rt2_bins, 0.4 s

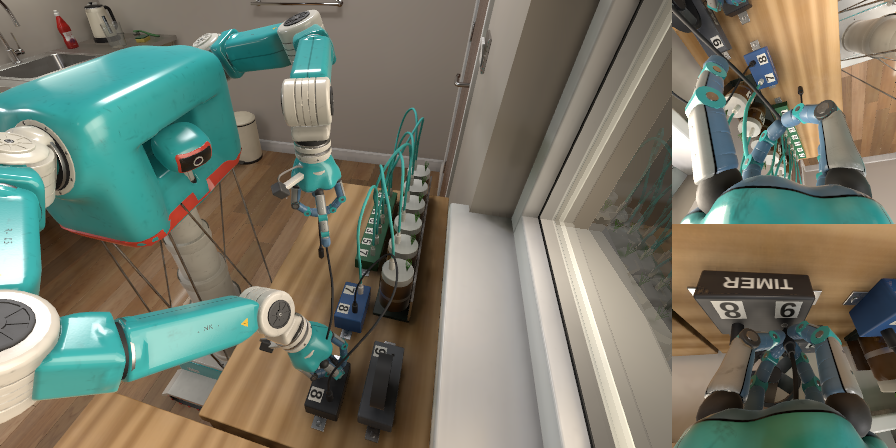R 524 -261 58, 46 14 -88, 54 74 40, 4, tips 0 -7 121, 14 0 123, 0 11 121, -5 0 120. L 446 -84 271, 2 -1 -100, -90 -44 -2, 0, tips 0 6 111, 75 0 122, 0 -6 111, -76 0 122. Base. Camera 628 -539 672, -24 72 -66, 96 29 -4

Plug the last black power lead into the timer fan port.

0 128 128 132 128 128 128 255 128 128 128 128 128 128 128 128 128 128 128 128 128 128 128 128 128 128 255 128 128 128 128 128 128 128 128 128 128 128 128 128 128 128
